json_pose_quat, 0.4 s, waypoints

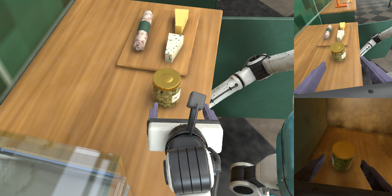R 617 -215 593, 84 -1 -55, -1 -100 0, 108. L 432 64 1100, 16 -81 -57, -98 -19 0, 104. Camera 394 440 1620, 18 -59 -79, -97 -25 -4
{"right": {"position": [0.617, -0.215, 0.593], "rotation": [0.002, 0.880, -0.005, 0.476], "gripper": 0.108}, "left": {"position": [0.432, 0.064, 1.100], "rotation": [0.293, 0.684, -0.564, 0.358], "gripper": 0.104}}

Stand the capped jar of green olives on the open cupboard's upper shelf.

{"right": {"position": [0.483, -0.214, 0.639], "rotation": [0.003, 0.869, -0.003, 0.496]}, "left": {"rotation": [0.292, 0.684, -0.564, 0.358]}}
